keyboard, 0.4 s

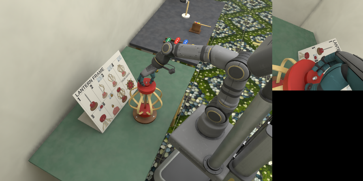R 54 773 699, -1 100 2, -97 0 -24, 27, tips 14 19 104, 21 58 105, 5 58 105. Base. Camera 1066, 0 77 64, 100 0 0

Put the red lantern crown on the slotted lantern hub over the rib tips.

> a1 f1 z7 thumb -2 -24 6 index 2 14 3 middle 1 14 3
